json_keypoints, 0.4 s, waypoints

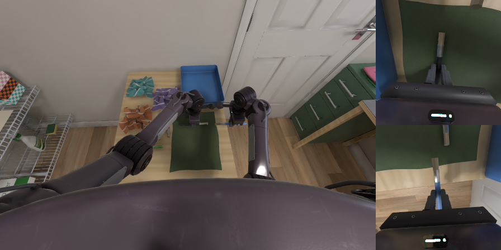R 498 -244 827, 0 0 -100, 100 -3 0, 13. L 533 -51 777, 0 0 -100, -100 -1 0, 13. Base. Camera 122 -4 1500, 49 -2 -87, -4 -100 0
{"right": {"points": [498.2, -244.1, 946.6, 481.9, -243.1, 826.6, 514.6, -244.1, 826.6]}, "left": {"points": [533.0, -50.7, 897.1, 516.3, -50.8, 777.2, 549.0, -50.5, 777.1]}, "base": [0.0, 0.0, 0.000]}

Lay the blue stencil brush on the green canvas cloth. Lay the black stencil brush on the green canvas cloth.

{"right": {"points": [498.3, -244.1, 946.6, 483.8, -243.1, 826.6, 513.0, -244.1, 826.6]}, "left": {"points": [533.0, -50.8, 896.9, 510.9, -51.0, 777.0, 554.6, -50.6, 776.9]}, "base": [0.1, 0.1, 0.000]}
